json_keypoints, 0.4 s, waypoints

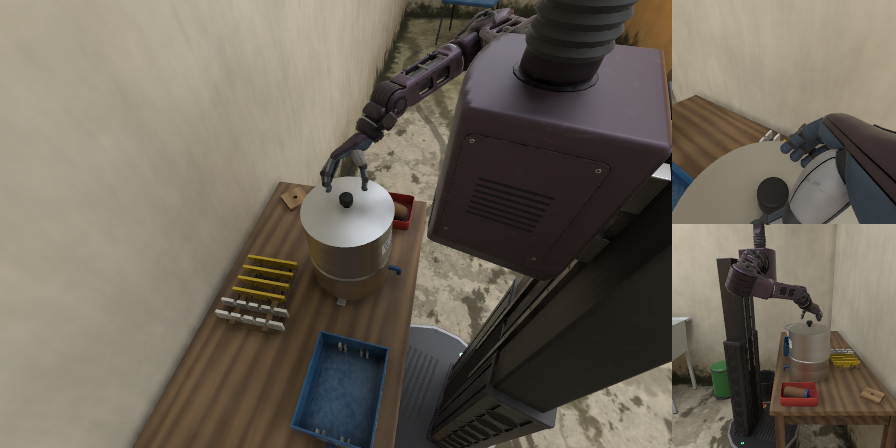R 333 -86 325, -29 55 -79, 89 47 0, 66, tips 12 1 104, 17 79 105, 3 79 105, -10 79 102, -23 79 90. Base. Camera 70 342 810, 37 -52 -77, -87 -49 -8
{"arm": {"points": [367.3, -151.6, 419.2, 295.1, -106.1, 324.6, 370.9, -66.3, 324.7], "thumb": [12.4, 0.5, 104.3], "index": [17.4, 78.8, 105.5], "middle": [3.4, 78.8, 104.8], "ring": [-10.4, 79.0, 102.4], "little": [-23.0, 79.4, 90.0]}, "base": [0.0, 0.0, 0.000]}

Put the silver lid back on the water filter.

{"arm": {"points": [388.6, -191.3, 476.5, 314.9, -144.9, 383.2, 392.0, -104.4, 383.0], "thumb": [12.5, -0.7, 104.2], "index": [17.4, 79.5, 105.4], "middle": [3.4, 79.7, 104.7], "ring": [-10.4, 79.8, 102.3], "little": [-23.1, 79.1, 90.0]}}
